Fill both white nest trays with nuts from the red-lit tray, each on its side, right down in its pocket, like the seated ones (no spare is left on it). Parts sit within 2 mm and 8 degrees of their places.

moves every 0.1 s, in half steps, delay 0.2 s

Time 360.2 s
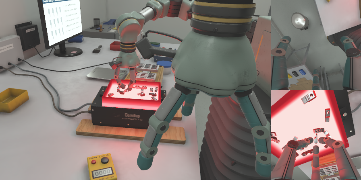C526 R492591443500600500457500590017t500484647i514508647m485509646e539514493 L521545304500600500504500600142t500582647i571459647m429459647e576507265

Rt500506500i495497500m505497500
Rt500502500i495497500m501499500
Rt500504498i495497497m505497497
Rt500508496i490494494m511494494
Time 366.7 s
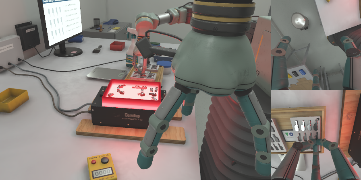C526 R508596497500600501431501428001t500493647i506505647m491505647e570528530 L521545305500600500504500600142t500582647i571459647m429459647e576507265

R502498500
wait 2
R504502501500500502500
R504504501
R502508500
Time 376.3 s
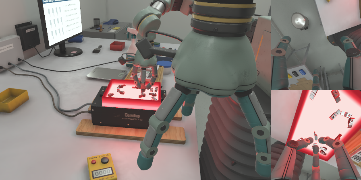C526 R508586432500600500512500599018t500483647i515508647m485509647e540508492 L521545304500600500504500600142t500582647i571459647m429459647e576507265

R502526502
R502518502
R502510502t500504500i496498500m504498500
Rt500505500m505497500
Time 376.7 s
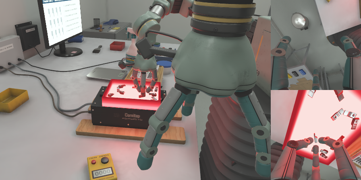C526 R508590432500600500512500599018t500483647i515508647m485509647e540510492 L521545304500600500504500600142t500582647i571459647m429459647e576507265

Rt500505500i496497500m505497500
Rt500505500i495497500m505497499
Rt500505500m505497499
Rt500505500i495497500m505497500
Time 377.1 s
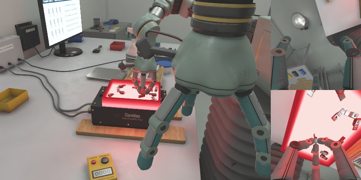C526 R508591432500600500512500599008t500488647i511506647m489506647e539511492 L521545304500600500505500600142t500582647i571459647m429459647e576507265

Rt500505500i495497500m504497500
Rt500502499i497498498m503498498
Rt500506496i491495494m508495494
Rt500510494i486492491m513493491
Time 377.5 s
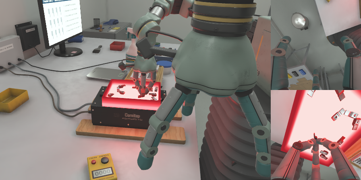C526 R508591432500600500512500599001t500492648i508505648m493504648e539511492 L521545304500600500504500600142t500582647i571459647m429459647e576507265

hold
Rt500511494i486491491m513492492
Rt500512494i485491490m514492491
hold
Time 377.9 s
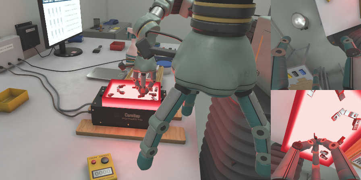C526 R508591432500600500512500599000t500492647i507505647m493504646e539511492 L521545304500600500504500600142t500582647i571459647m429459647e576507265

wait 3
R502492502
R502484502
R502470502
R502460500
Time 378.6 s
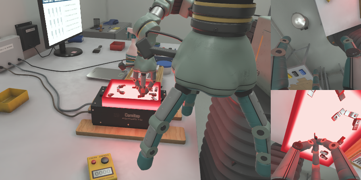C526 R508591432500600500512500599000t500493647i507506647m494504646e539511492 L521545304500600500504500600142t500582647i571459647m429459647e576507265

R504462501
R504468503
R504478503
R502484502
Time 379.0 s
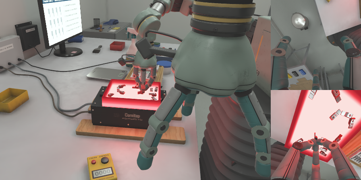C526 R508586432500600500512500599000t500493647i507506647m494504646e540508492 L521545304500600500505500600142t500582647i571459647m429459647e576507265

hold
hold
hold
hold
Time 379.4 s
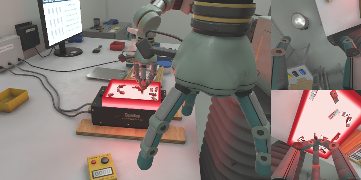C526 R508583432500600500512500599000t500493647i507506647m494504646e541506492 L521545304500600500504500600142t500582647i571459647m429459647e576507265

R502478513500510500500
R501458527500524500500
R500444551498552500500
R500444573498576500500
R498454595500598500500
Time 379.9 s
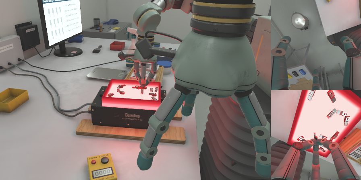C526 R508581433500600500517500599000t500493647i507506647m494504646e542505493 L521545304500600500504500600142t500582647i571459647m429459647e576507265

R497462607500610500500e549488563
R496472613500616500500
R498480614500620498500
R496486613500620498500
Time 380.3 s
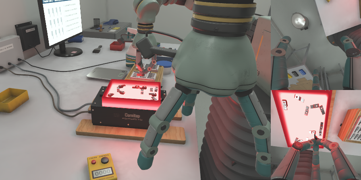C526 R507573447500600500561500579000t500493647i507506647m494504646e550502502 L521545304500600500505500600142t500582647i571459647m429459647e576507265

R498490616500620498500
R496494615500620498500
R498498616502620498500
R498502614502620498500
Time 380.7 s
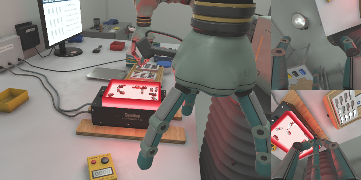C526 R507570465501600499597500524000t500493647i507506647m494504646e558503513 L521545304500600500504500600142t500582647i571459647m429459647e576507265

R496506613502620498500
R496510613502620498500
R496514613502620498500e531522530
R498518614502620498500e527524528
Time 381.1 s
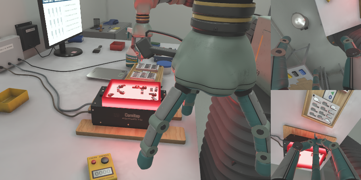C526 R506571484501600499591499458000t500493647i507506647m494504646e566507521 L521545305500600500504500600142t500582647i571459647m429459647e576507265

R496520613502620498500e524528525
R496526613502620498500e520530522
R496534613502620498500e517534520
R498544616502622498500e509534516
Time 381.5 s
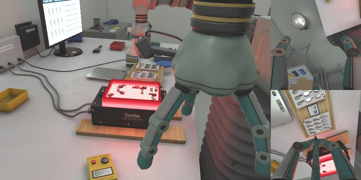C526 R505574502501600499544498410000t500493647i507506647m494504646e571511526 L521545305500600500504500600142t500582647i571459647m429459647e576507265

R498554612502618498500
R499564600502606498500
R498572583502590500500
R501568559502564500500
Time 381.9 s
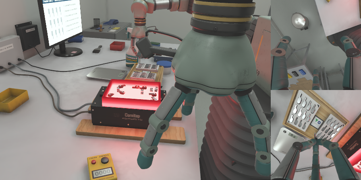C526 R504581521502600498477499403000t500493647i507506647m494504646e574517530 L521545305500600500504500600142t500582647i571459647m429459647e576507265

R501560537502540500500
R500542518502520500500
R501526506
R502512502
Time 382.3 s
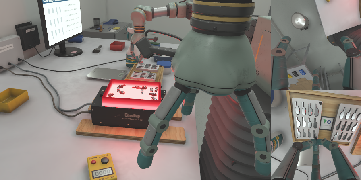C526 R504592532502600498440500420000t500493647i507506647m494504646e573523531 L521545305500600500504500600142t500582647i571459647m429459647e576507265

hold
hold
hold
hold
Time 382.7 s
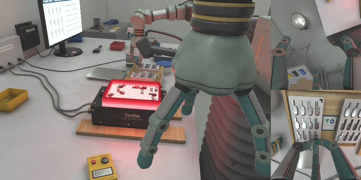C526 R504596533502600499437500423000t500493647i507506647m494504646e573525531 L521545305500600500504500600142t500582647i571459647m429459647e576507265

hold
R503496496
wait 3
R502500498
R502504498
R502508498
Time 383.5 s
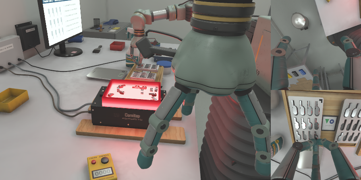C526 R504596533502600499437500422000t500493647i507506647m494504646e573525531 L521545305500600500504500600142t500582647i571459647m429459647e576507265

R502508498
R502508498
R502508498
R502506498
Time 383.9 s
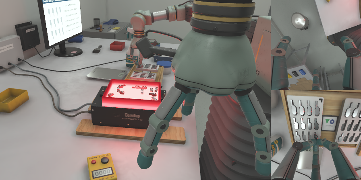C526 R504597533502600499437500422000t500493647i507506647m494504646e573526531 L521545305500600500504500600142t500582647i571459647m429459647e576507265

hold
R502500500
hold
hold
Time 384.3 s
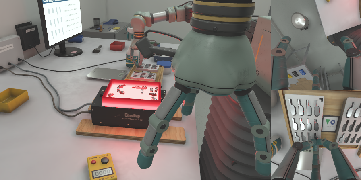C526 R504599533502600499437500422000t500493647i507506647m494504646e573527531 L521545305500600500504500600142t500582647i571459647m429459647e576507265

hold
Rt500509494i487491491m512493492
Rt500503497i494495495m505497496
Rt500496499i502499498m497502499
Rt500494500i505501499m494504500
Rt500494501i506502500
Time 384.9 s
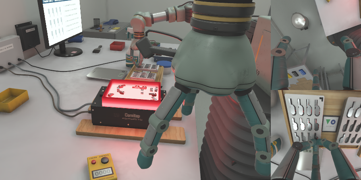C526 R504599533502600499437500422000t500492646i507506647m494503646e573527531 L521545305500600500504500600142t500582647i571459647m429459647e576507265

Rt500496501i504502501
R502496498t500496500i505503501m496502501
R502492498
R502484498
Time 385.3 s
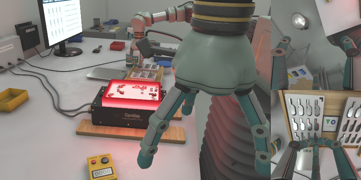C526 R504599533502600499437500422011t500486647i512507646m489507646e573527531 L521545305500600500504500600142t500582647i571459647m429459647e576507265

R502474498
R499460475502490500500
R491444431504472499500
R483438387509454496500
